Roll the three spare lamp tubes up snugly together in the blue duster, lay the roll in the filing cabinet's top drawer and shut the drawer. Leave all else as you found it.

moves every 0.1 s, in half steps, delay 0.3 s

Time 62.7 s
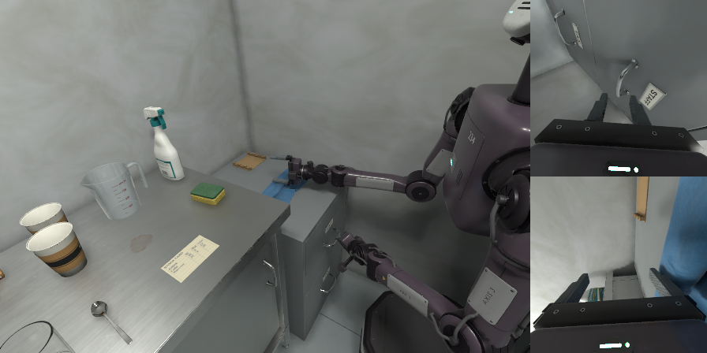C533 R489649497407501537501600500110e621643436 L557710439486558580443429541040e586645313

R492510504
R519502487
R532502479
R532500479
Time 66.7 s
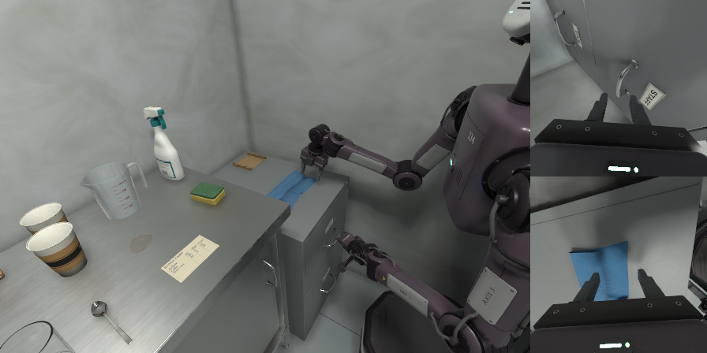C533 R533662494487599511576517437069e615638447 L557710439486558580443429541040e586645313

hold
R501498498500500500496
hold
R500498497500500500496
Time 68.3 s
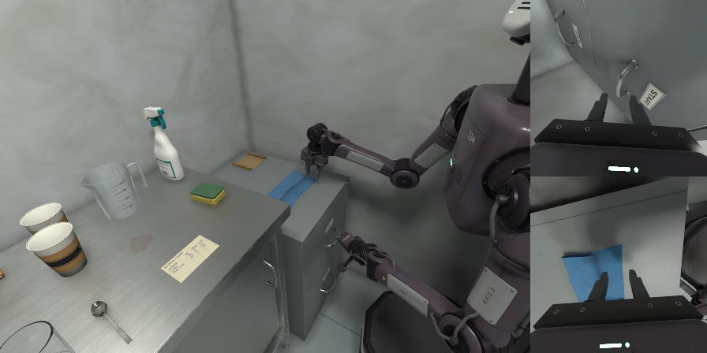C533 R535662493492599507576510436037e613637449 L557710439486558580443429541040e586645313

hold
R501498498500500500497
R501506498497500498500
R500520500495500494500
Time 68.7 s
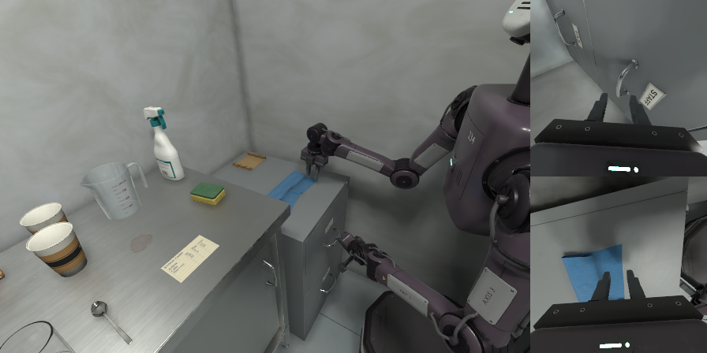C533 R535662493492599507576510436029e613637449 L557710439486558580443429541040e586645313

R500532500491500489500
R500538500488502486500
R498532499491502489500
R501520498495500494494
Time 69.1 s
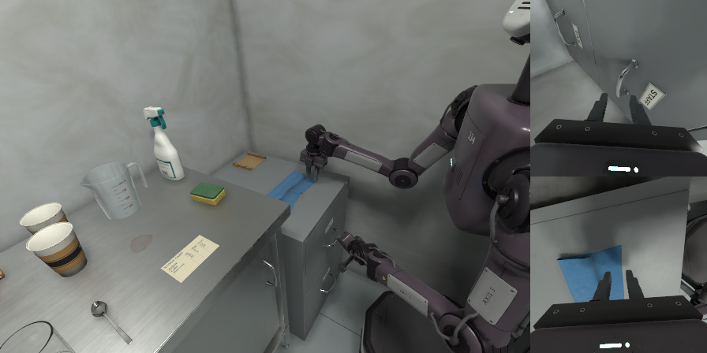C533 R534665494496600504576505435026e612637449 L557710439486558580443429541040e586645313

R501510498
R501506498
hold
R502504497500500500494
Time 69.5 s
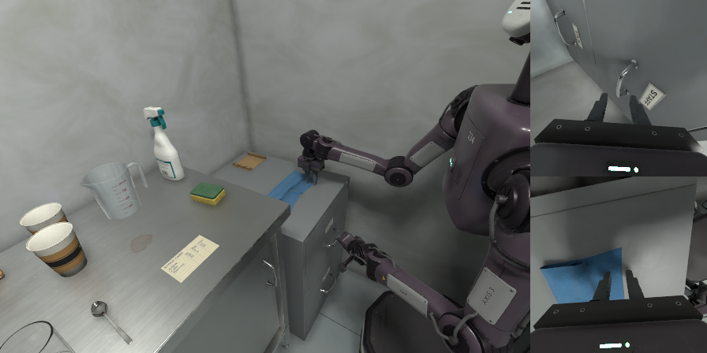C533 R534672494503600497576496435026e608635449 L557710439486558580443429541040e586645313

R502504497498500499494
R502504497500500497494
R502504497501500498495
R504504498500500500496
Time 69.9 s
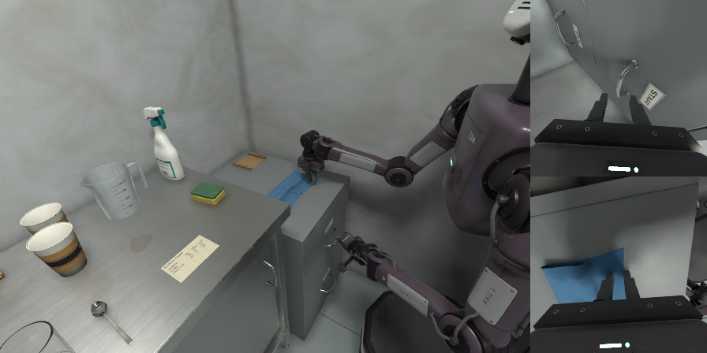C533 R534672494502600498576497435014e608635449 L557710439486558580443429541040e586645313

R504504498498500499497
hold
R503504495500500500497
hold
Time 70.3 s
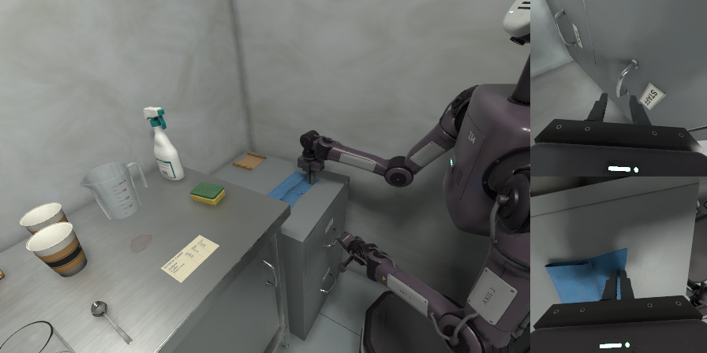C533 R534672494503600498576496435001e608635449 L557710439486558580443429541040e586645313

hold
R504502498
R500492500
R496480502498498499500
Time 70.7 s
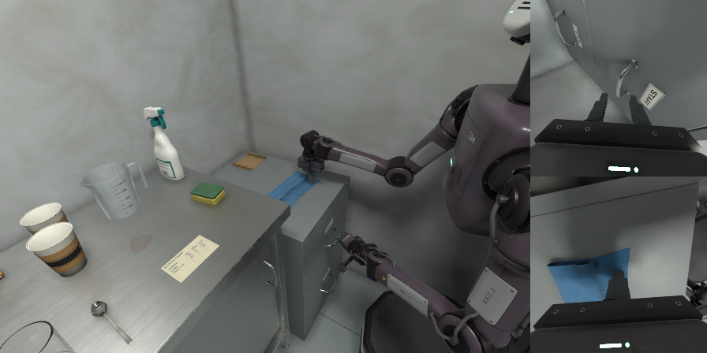C533 R534672494502600498576497435000e608635449 L557710439486558580443429541040e586645313

R490464507
R481454513502498501500
R469458522
R462468529
R460480533
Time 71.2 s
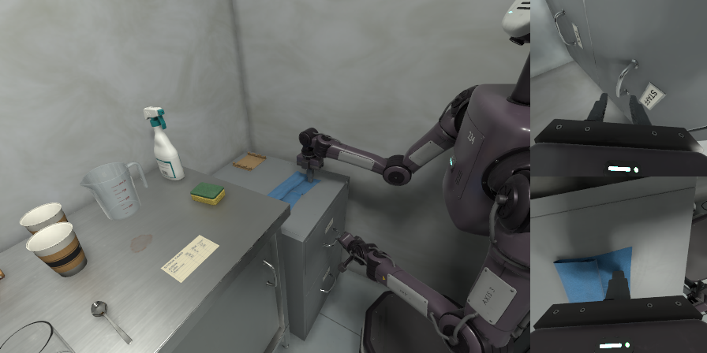C533 R532667496503600497577496436000e604632452 L557710439486558580443429541040e586645313

R461490531
R463500528502500501500
R464510526
R465516524
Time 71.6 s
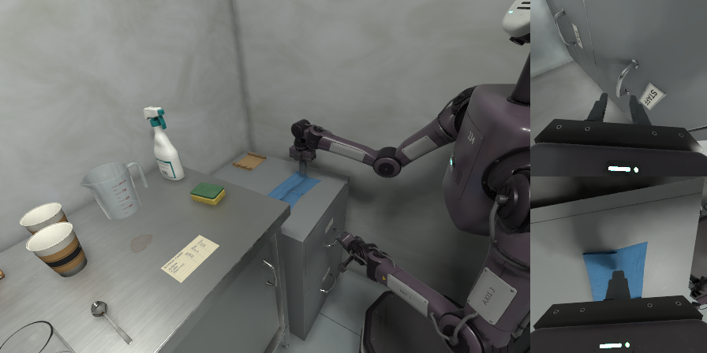C533 R525661501503600497577496436000e597626455 L557710439486558580443429541040e586645313

R467514523
R474510519
R485504511502500501520
R495498504
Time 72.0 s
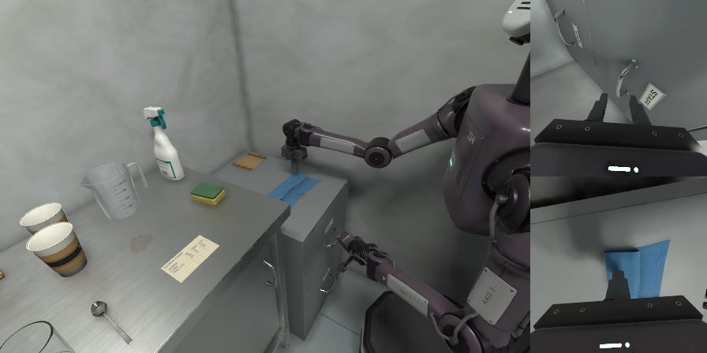C533 R516663508503600498577496436000e589617458 L557710439486558580443429541040e586645313

R500494500
R502494497
R502496497
hold
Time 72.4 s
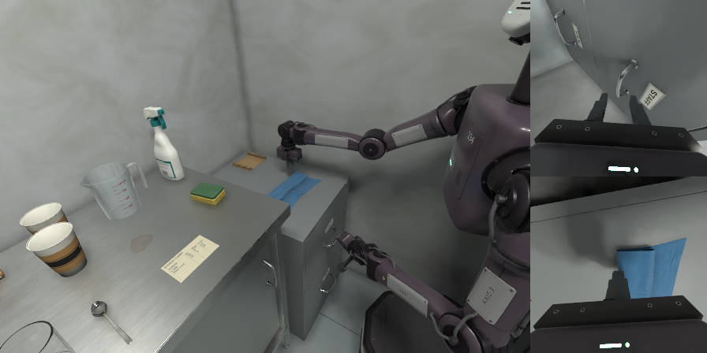C533 R512665511503600498577497436000e585610460 L557710439486558580443429541040e586645313

hold
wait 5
R503498495
hold
hold
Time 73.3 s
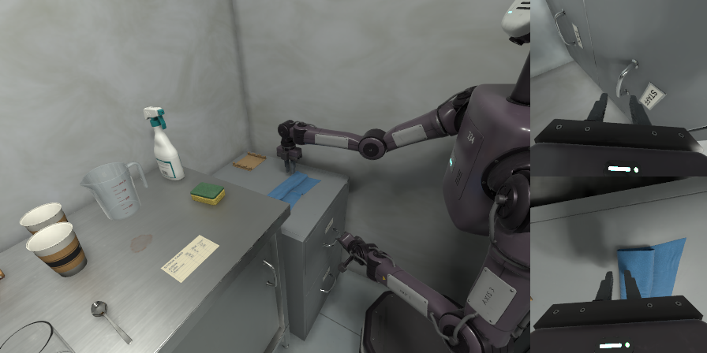C533 R512665511502600498577497436020e585610460 L557710439486558580443429541040e586645313

R501496498
hold
R506490495500500503500
R515484489502500504506
R529484476505502503500
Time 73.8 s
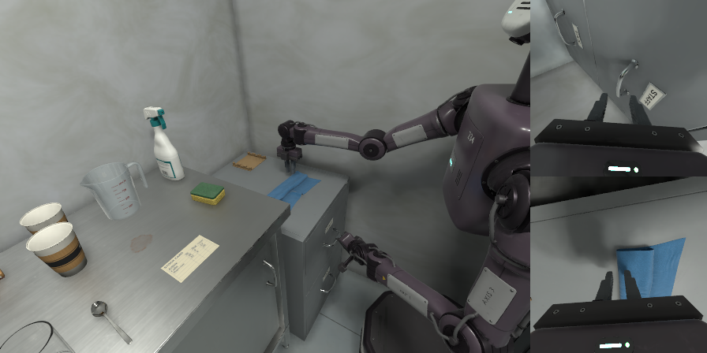C533 R512665511502600498577497436020e586610460 L557710439486558580443429541040e586645313

R543484464505504503500
R558492450504506505500
R567502444504506505500
R569508444503508502500e572558478
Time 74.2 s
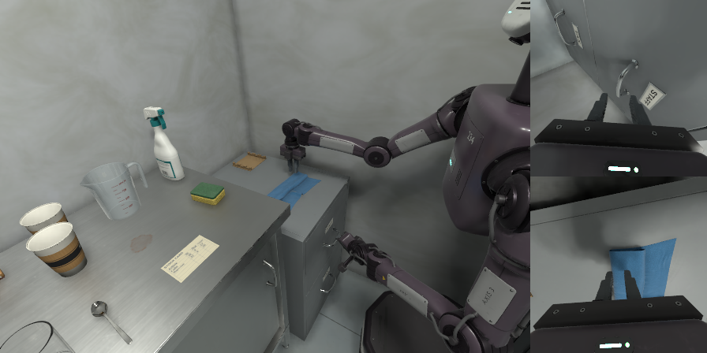C533 R516662507500600501576501435020e590617458 L557710439486558580443429541040e586645313

R564506448503508502500e569544486
R548504460503504502500
R531502473502502501500
R515502486
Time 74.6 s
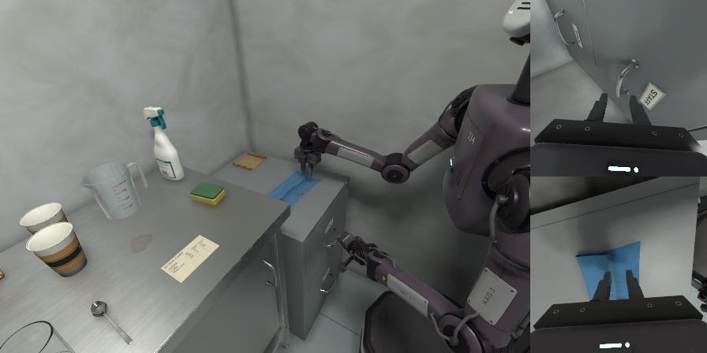C533 R531662496496600504573506431026e605633452 L557710439486558580443429541040e586645313

hold
hold
hold
hold
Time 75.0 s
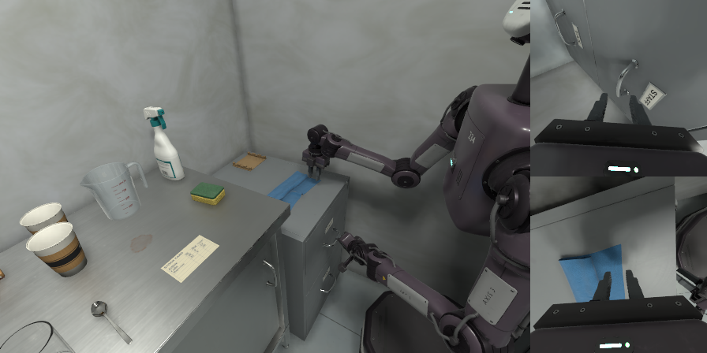C533 R536663491495600505571507430026e614637450 L557710439486558580443429541040e586645313

hold
R500498500
hold
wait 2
R501508498
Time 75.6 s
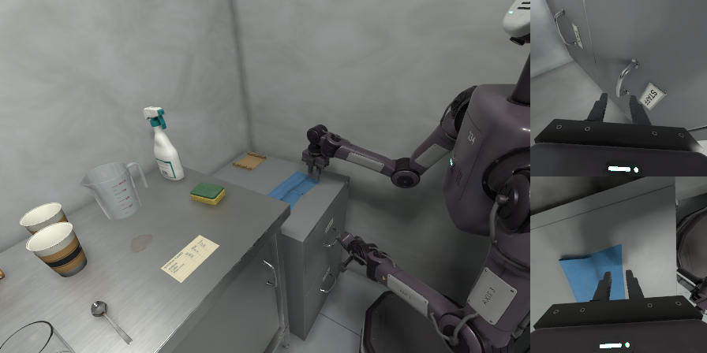C533 R536663491495600505571507430026e614637450 L557710439486558580443429541040e586645313

R502520501498500499500
R502530501497500498500
R500534500497502498500
R501526498
R501514498500500500494
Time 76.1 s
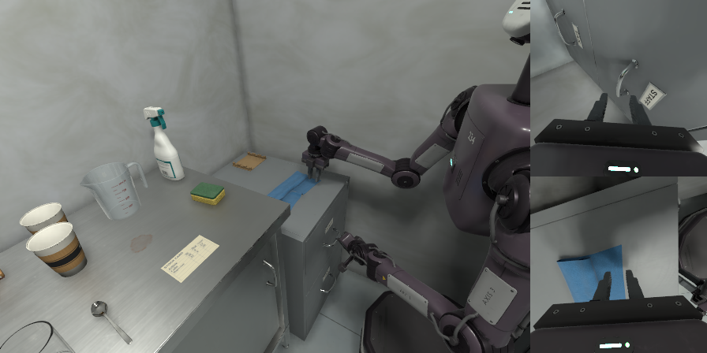C533 R536666492496600504572506430026e614637449 L557710439486558580443429541040e586645313

R501508498
R502504497
R501502498
R500502500500500500494
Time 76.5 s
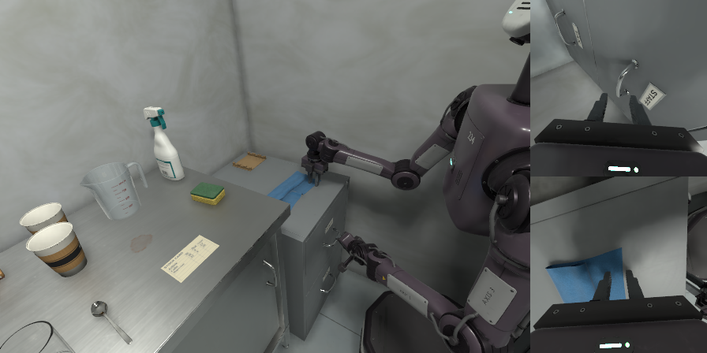C533 R536672492497600503571504430026e613638448 L557710439486558580443429541040e586645313

hold
R501502498500500500495
hold
R502502497500500500497
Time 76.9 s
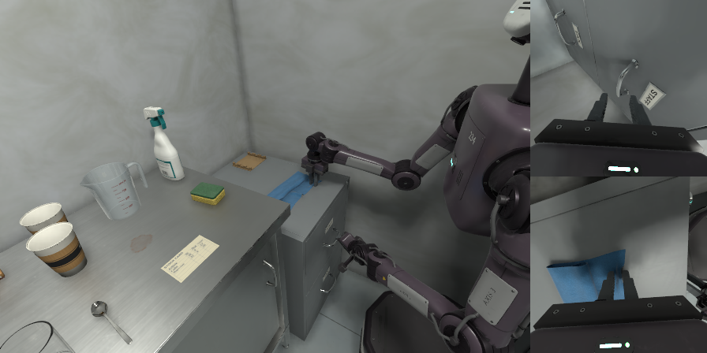C533 R536672492497600503571504430014e613638447 L557710439486558580443429541040e586645313

hold
R504502498500500500497
hold
hold
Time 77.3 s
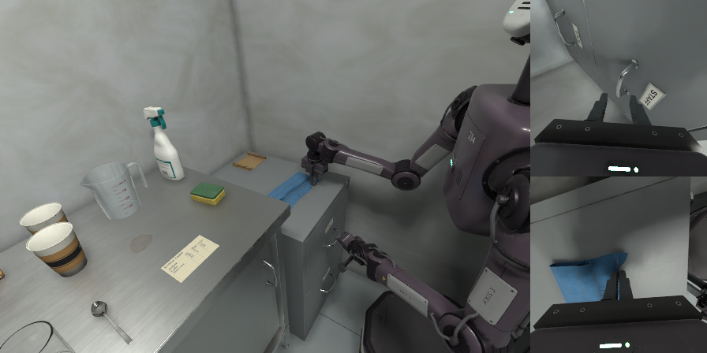C533 R536672492497600503571505430003e613638447 L557710439486558580443429541040e586645313

R501502498498500499504
R501498498
R500490500
R495476504
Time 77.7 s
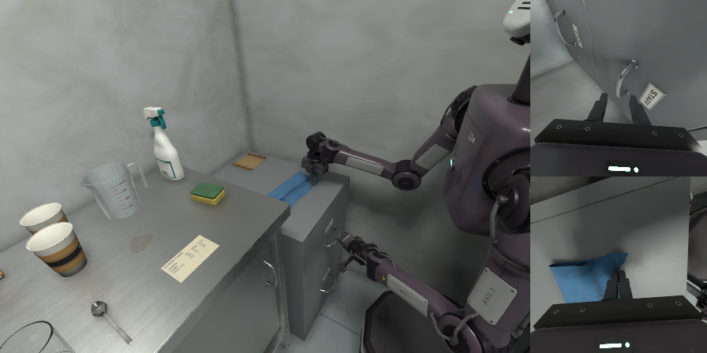C533 R536672492496600503571505430002e614638447 L557710439486558580443429541040e586645313

R489460509500500497500
R481454516498498496500
R473460525497498498500
R468470531497498498500
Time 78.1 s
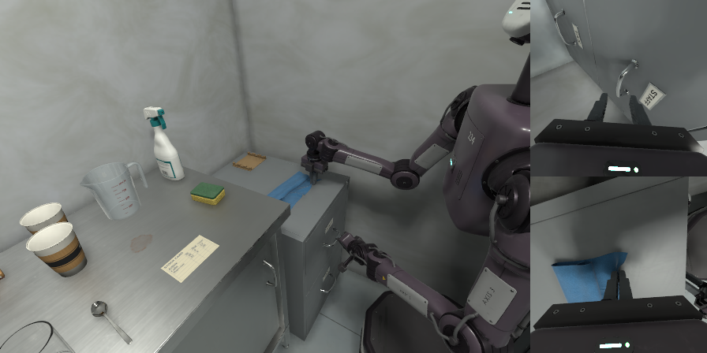C533 R536670492497600502571504430002e612637448 L557710439486558580443429541040e586645313

R465482532498498496500
R466492530498498496500
R467504528497500498500
R470512528498500499500
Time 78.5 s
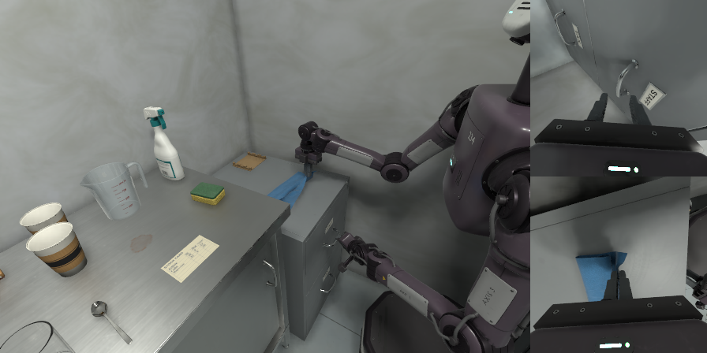C533 R530662498500600500572500431002e604631453 L557710439486558580443429541040e586645313

R471516526498498499500
R474514523498498499500
R481508516
R491504509500500500500
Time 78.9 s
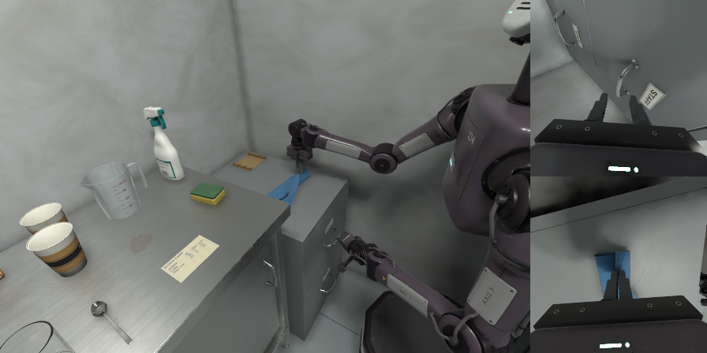C533 R522663505503600498573496431002e595623457 L557710439486558580443429541040e586645313

R498500503
hold
hold
hold
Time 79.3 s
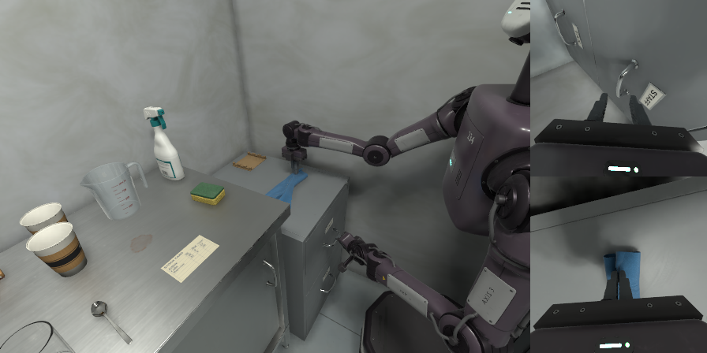C533 R517666509504600496573495432002e589616459 L557710439486558580443429541040e586645313

hold
R502498497500500500516
hold
hold
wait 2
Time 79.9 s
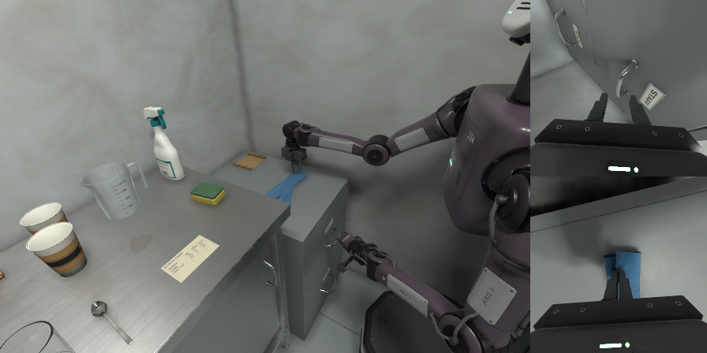C533 R517665509503600496573495432002e589616459 L557710439486558580443429541040e586645313

hold
R500498500502500501500
R495498504505500503500
R490496507507500507500
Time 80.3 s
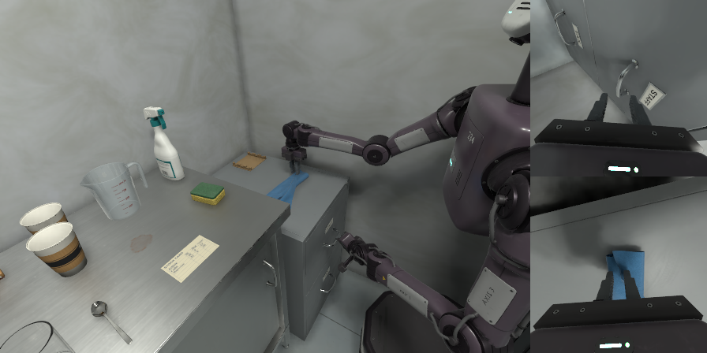C533 R517665509503600496573495432018e589616459 L557710439486558580443429541040e586645313

R483488510511498513500
R482478502512494514508
R487464481509486511500
R490464456505480506500
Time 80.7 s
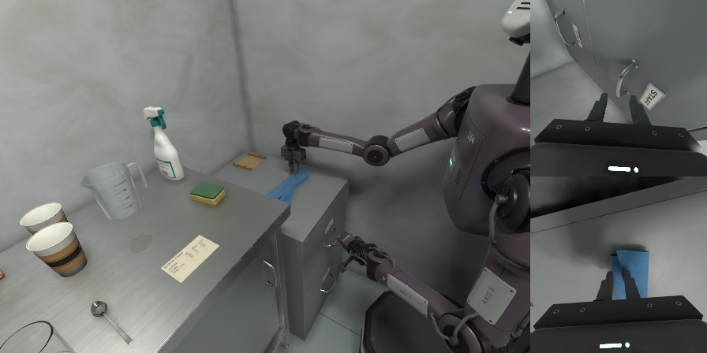C533 R516665511500600500574500432018e589616459 L557710439486558580443429541040e586645313

R488480427502476504500
R487498407499472502500
R488506400497472500500
R488506400497472500500
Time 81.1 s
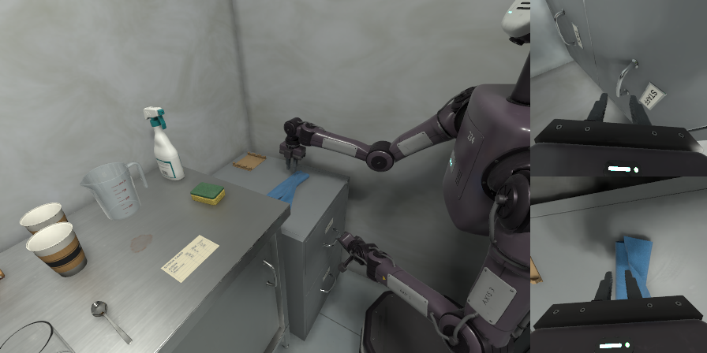C533 R512659505492599505581510442026e592621456 L557710439486558580443429541040e586645313

R488506400499472502500
R488506403499472502500
R487506405497472500500
R489504416497474500500
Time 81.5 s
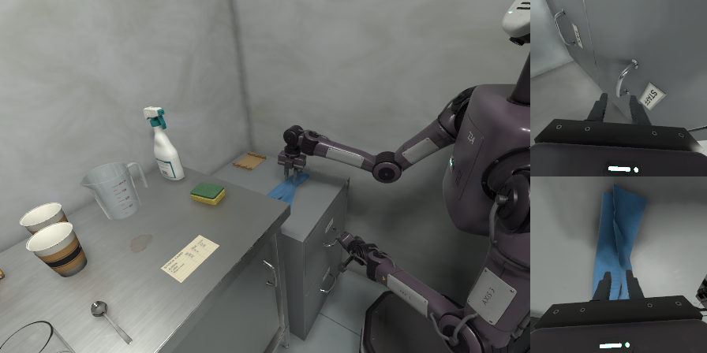C533 R509660483490599502591510460026e594627447 L557710439486558580443429541040e586645313

R493504438499482502500
R497502463500490500500
R502500484500496500500
R501498496
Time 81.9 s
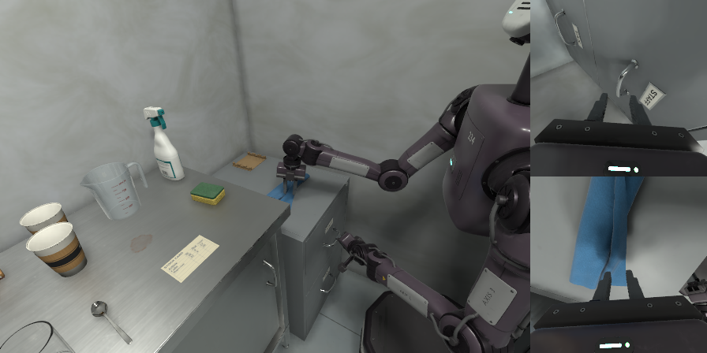C533 R506662464489599499597510479026e596630438 L557710439486558580443429541040e586645313

hold
hold
R502510497501504496500
R503524495502510494500
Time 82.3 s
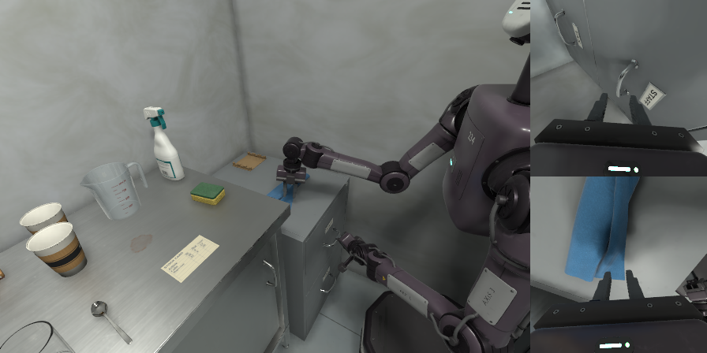C533 R506662461489599499598511482026e596631436 L557710439486558580443429541040e586645313

R503534495503512492500
R505540493503510492500
R503530495502506494500
R501518498500502497494
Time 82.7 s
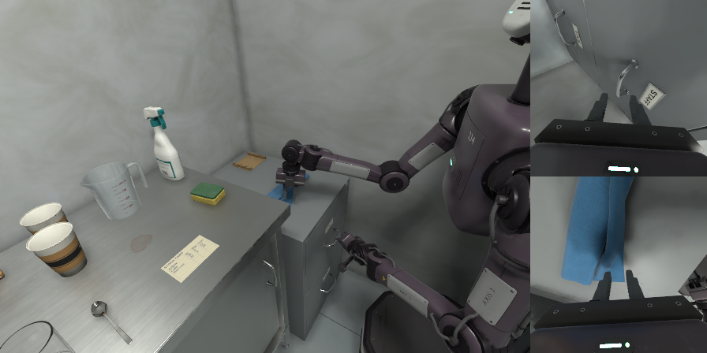C533 R506667460493600500597507477026e596631437 L557710439486558580443429541040e586645313

R500508500
R501504498
R501502498
R501502498500500500494
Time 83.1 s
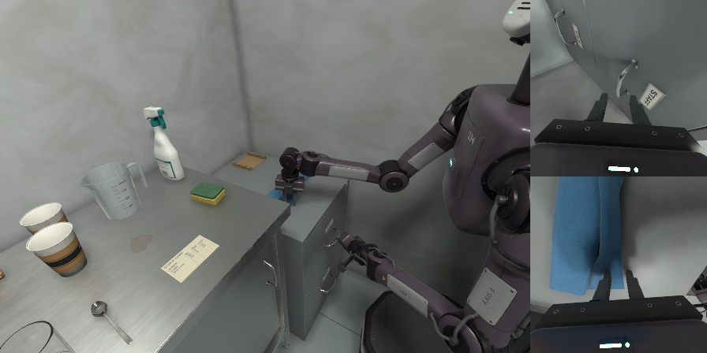C533 R506672459496600501596504474026e595631437 L557710439486558580443429541040e586645313

hold
R503502500500500500495
hold
R503502500500500500497
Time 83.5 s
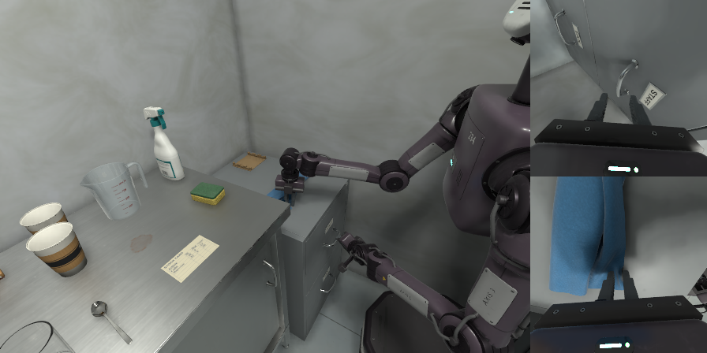C533 R506672459496600501596504474014e595630437 L557710439486558580443429541040e586645313

hold
R503502500501500498497
hold
hold
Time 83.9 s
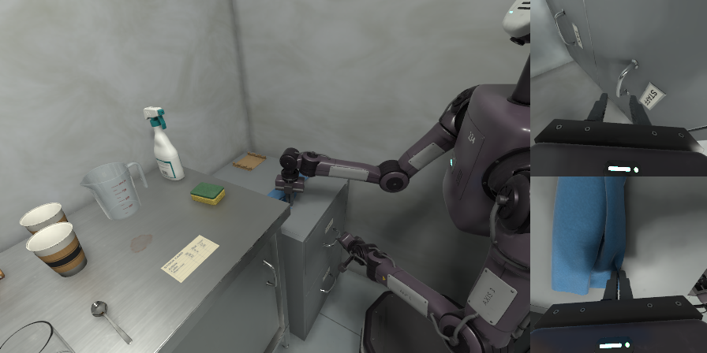C533 R506672459496600501596504474003e595631437 L557710439486558580443429541040e586645313

R500492500499502502500
R497482500498504503500
R489466505498510503506
R481456509495516504500
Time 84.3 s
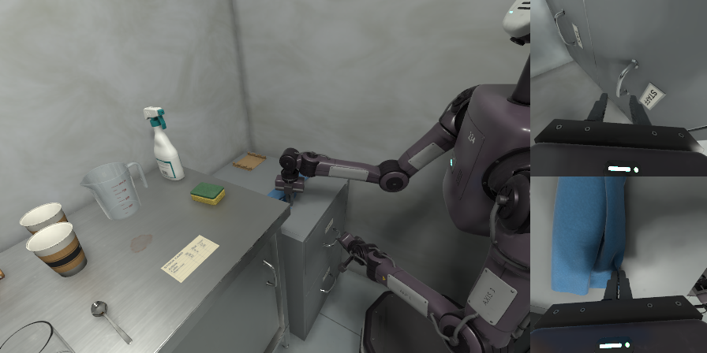C533 R506672459496600501596504474002e595630437 L557710439486558580443429541040e586645313

R470458515494520508500
R462466519493522510500
R459478520494522508500
R459488520496522509500
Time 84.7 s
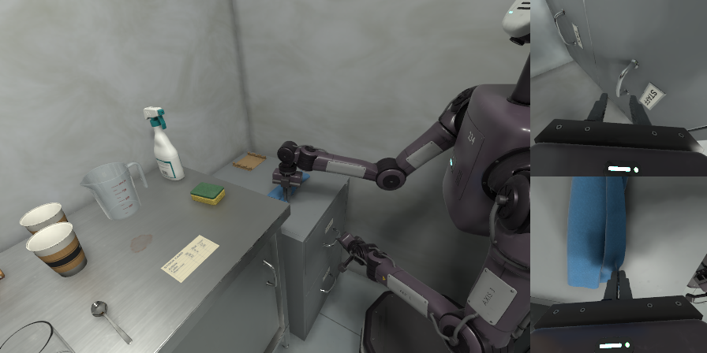C533 R503665461493600499593506465002e593628438 L557710439486558580443429541040e586645313

R459500520496522509500
R462510519496520509500
R463516518496518509500
R466516517497516508500
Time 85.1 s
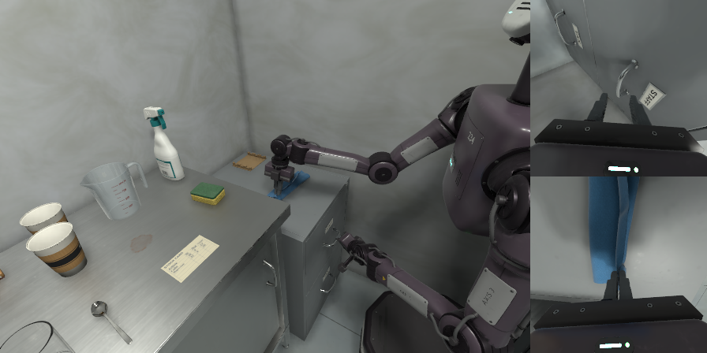C533 R493661466486599496586510449002e586622438 L557710439486558580443429541040e586645313

R475510511498512506500
R485506507499508504516
R495502504500504503500
R500498500
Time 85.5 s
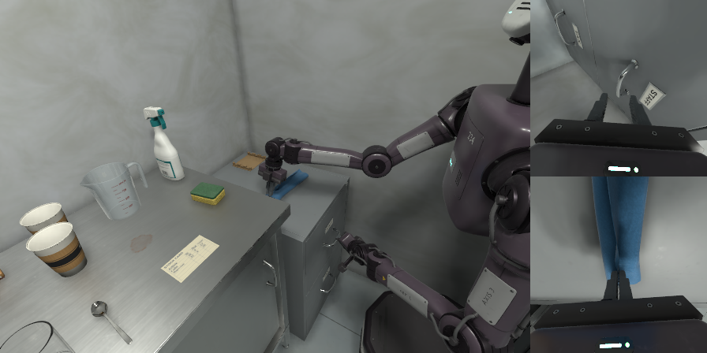C533 R485665470480598495578513438002e580615439 L557710439486558580443429541040e586645313

hold
hold
hold
hold
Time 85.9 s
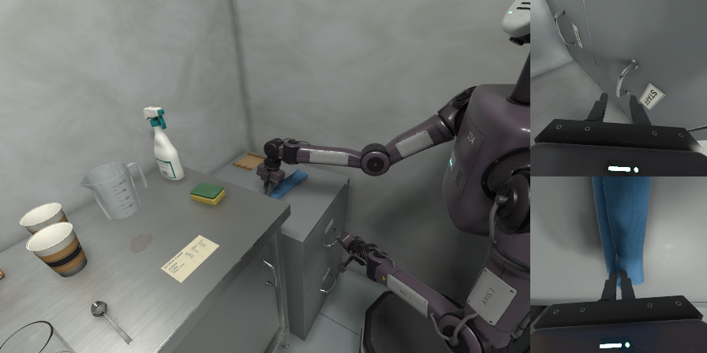C533 R483665471478598496576514436018e579614440 L557710439486558580443429541040e586645313

R497498505504500505500
R492496511507500507500
R492486514510500510500
R494474513511502508500
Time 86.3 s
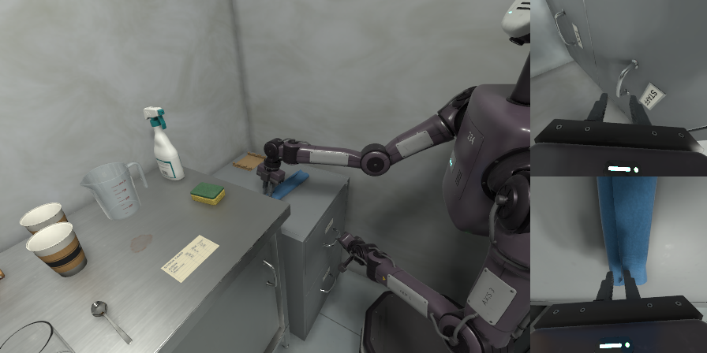C533 R483665471478597496576515436018e579614440 L557710439486558580443429541040e586645313

R501472508509502504500
R508474503506500499500
R507484500
hold
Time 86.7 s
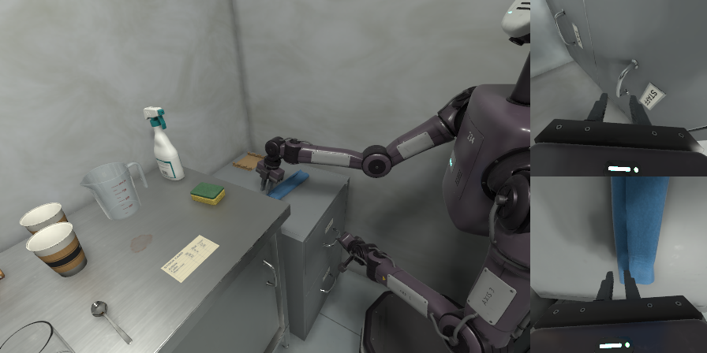C533 R481662474472596503574524437018e581616440 L557710439486558580443429541040e586645313

hold
hold
R510498503501502498540 L501504506
R520498510501502496540 L500510514
R537498521501504491540 L496516527
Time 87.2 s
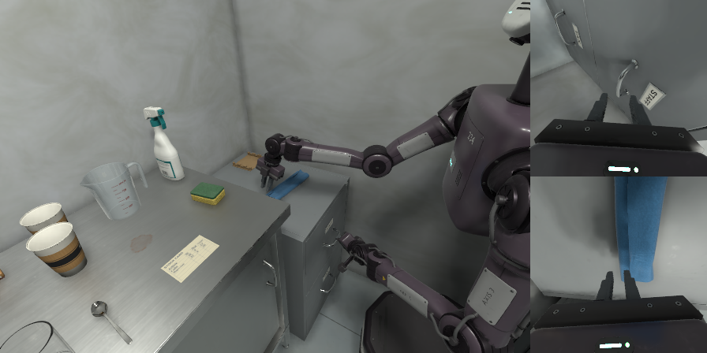C533 R482659474473596505574524438018e581616440 L557710439486558580443429541040e586645313

R548496529502506487540 L494524535
R556498532502506484540 L494526535
R557498533502506484540 L497522532
R556496532503506485533 L497518528
